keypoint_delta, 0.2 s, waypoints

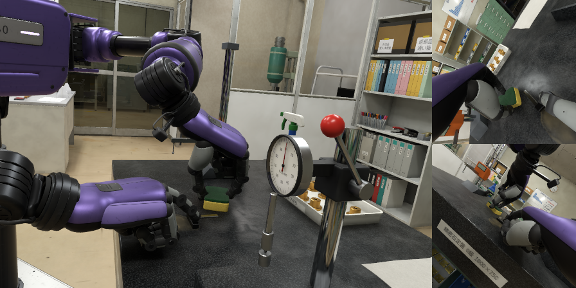R -82 387 610, 39 88 27, 73 -48 49, 0, tips 57 137 165, 50 192 212, 10 70 112, -17 66 103, -39 66 96. L 36 324 812, 1 95 31, -98 7 -17, 27, tips 26 -44 218, 26 -119 220, 11 -76 127, -17 -71 114, -37 -69 103. Camera 360, 2 23 97, 99 -10 0

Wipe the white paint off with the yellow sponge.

R502508501492504494493505495t501500500i499488504m500499501r500500501l500500500 L492471505518499505488501496t501496499i500504500m500500500l500500500
